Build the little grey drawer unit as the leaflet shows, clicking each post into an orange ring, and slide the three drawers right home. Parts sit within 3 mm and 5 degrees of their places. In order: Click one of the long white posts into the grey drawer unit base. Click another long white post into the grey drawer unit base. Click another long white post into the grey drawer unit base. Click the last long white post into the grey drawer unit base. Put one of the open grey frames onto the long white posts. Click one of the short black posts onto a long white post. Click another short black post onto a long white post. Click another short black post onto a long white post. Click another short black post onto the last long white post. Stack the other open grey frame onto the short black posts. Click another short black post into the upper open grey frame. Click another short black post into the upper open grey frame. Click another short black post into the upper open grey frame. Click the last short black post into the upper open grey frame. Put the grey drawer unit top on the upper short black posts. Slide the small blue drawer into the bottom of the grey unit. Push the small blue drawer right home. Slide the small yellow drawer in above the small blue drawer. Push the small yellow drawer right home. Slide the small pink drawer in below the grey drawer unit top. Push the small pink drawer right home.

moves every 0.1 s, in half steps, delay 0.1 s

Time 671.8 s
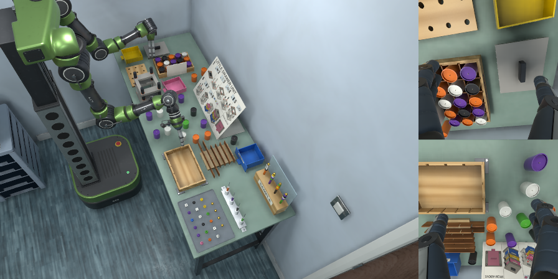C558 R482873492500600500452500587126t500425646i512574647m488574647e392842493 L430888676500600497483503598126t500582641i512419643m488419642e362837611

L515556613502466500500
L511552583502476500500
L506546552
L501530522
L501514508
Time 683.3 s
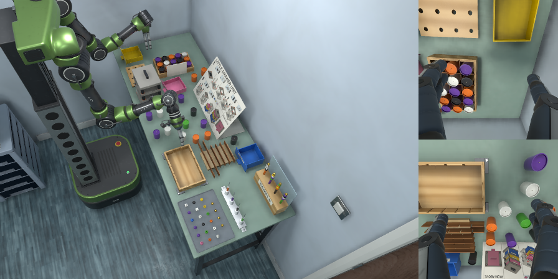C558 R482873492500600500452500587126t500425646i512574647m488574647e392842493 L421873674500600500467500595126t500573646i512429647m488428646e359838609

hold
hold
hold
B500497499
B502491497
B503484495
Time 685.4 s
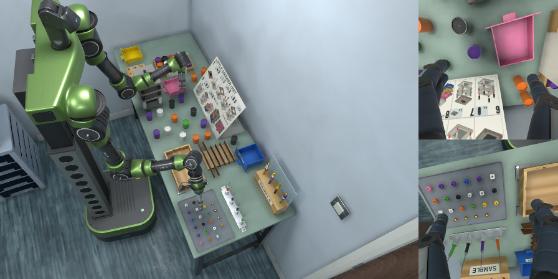C558 R513873399500600500468500595126t500425646i512574647m488574647e424842416 L486874589500600500485500599126t500573646i512429647m488428646e412838536

B513430476
B513431477
B513432477
B513434478
B512437479
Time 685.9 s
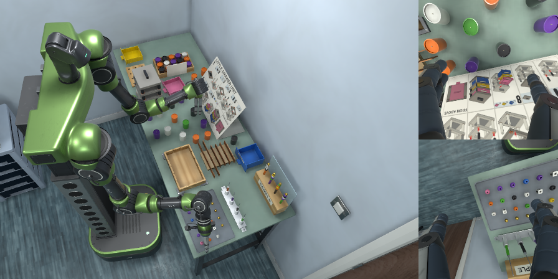C558 R521873350500600500477499597126t500425646i512574647m488574647e435842376 L512874542500600500494500600126t500573646i512429647m488428646e434838496

B511440479
B511443480
B511447482
B510452484
B508456485
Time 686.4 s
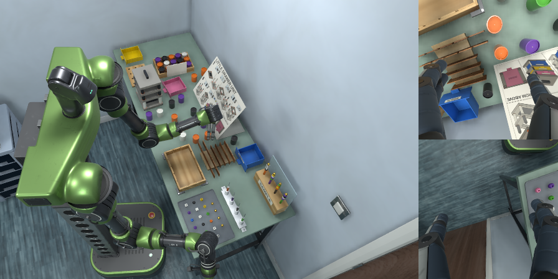C558 R525873312500600501484499599126t500425646i512574647m488574647e441842341 L529873505500600501501499600126t500573646i512429647m488428646e449838462

B507461487
B507467489
B506473491
B504478493
B503484495
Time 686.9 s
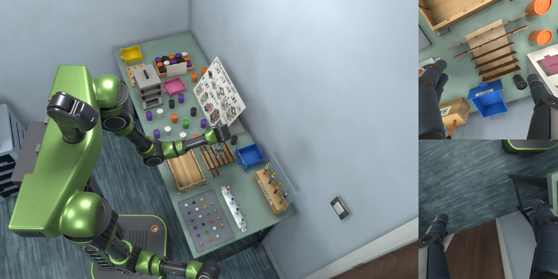C558 R526873283500600501489499599126t500425646i512574647m488574647e443842319 L541873475500600501507499600126t500573646i512429647m488428646e457838439

B502491496
hold
hold
L499498504
L511490504
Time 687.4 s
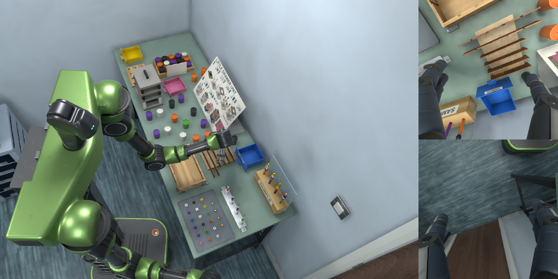C558 R526873277500600501491499600126t500425646i512574647m488574647e444842314 L543874469500600500508500600126t500573646i512429647m488428646e459838434

L527482504500498498500
L552494508502486488500
L577512515504472475500
L596534520507462465500
L607546522506458459500
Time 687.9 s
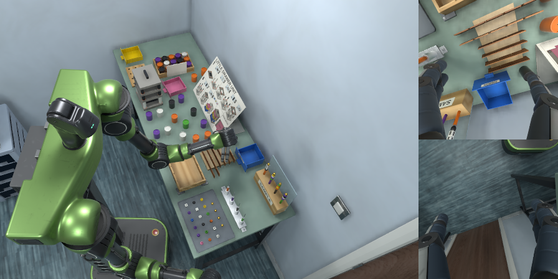C558 R526873277500600500491500600126t500425646i512574647m488574647e444842314 L548872470503600501504499600126t500573646i512429647m488428646e464836435

L611554524506456457500
L611558524506456457500
L606560520506458461500
L596560518505464465500
L569556514505476477500
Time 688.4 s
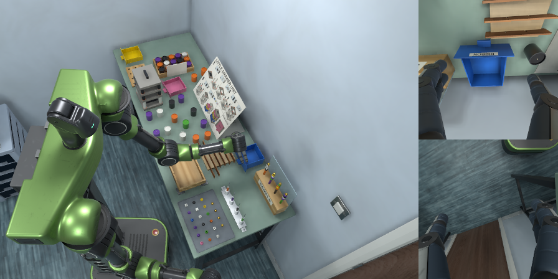C558 R526873278500600500490500600126t500425646i512574647m488574647e444842314 L574884476531594511470498595126t500573646i512429647m488428646e476831437

L542548510502488488500
L519532503
hold
hold
hold
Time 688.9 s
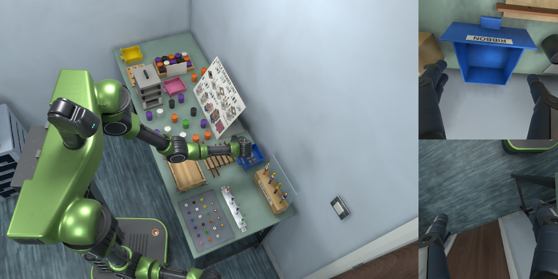C558 R526873278500600500490500600126t500425646i512574647m488574647e444842314 L584893478538591517460500592126t500573646i512429647m488428646e485825438

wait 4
L498498498
hold
hold
L498512498
L497526496
L497538496
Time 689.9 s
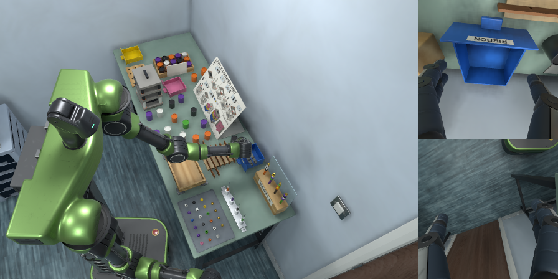C558 R526873278500600500491500600126t500425646i512574647m488574647e444842314 L584894478539591517460500592126t500573646i512429647m488428646e485825438

L497542496
L498542498
L498536500t500496500i500504500m500505500
L496526501t500488500i500512500m500513500
L496514501t500488500m500512500
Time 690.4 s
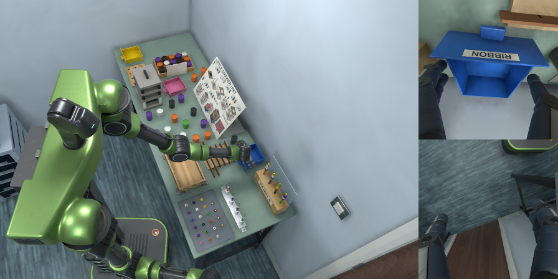C558 R526873278500600500490500600126t500425646i512574647m488574647e444842314 L584902477539591517460500592125t500572646i512430647m488429646e488822438

Lt500489500i500511500m500512500
Lt500499501i500501501m500502501
Lt500491502i500506502m500507502
Lt500483503i500512502m500513502
Lt500480502i500515502m500515502
Lt500481502i500516502m500517502
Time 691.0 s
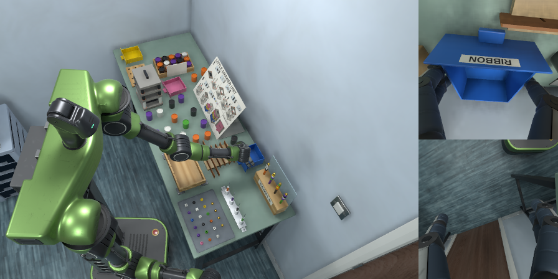C558 R526873278500600500491500600126t500425646i512574647m488574647e444842314 L583904477539591517460500592106t500562646i512438647m488438647e489822438

L498488500
L498466500
L498434498
L495398497
L487376494
L480364491
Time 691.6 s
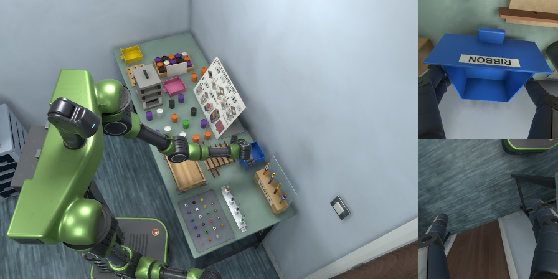C558 R526873278500600500491500600126t500425646i512574647m488574647e444842314 L583896477538591517461500592106t500561646i512438647m488438647e486825437

L469366484
L456370476
L438384465500502500500
L418404454500504500500
L400430444500504500500
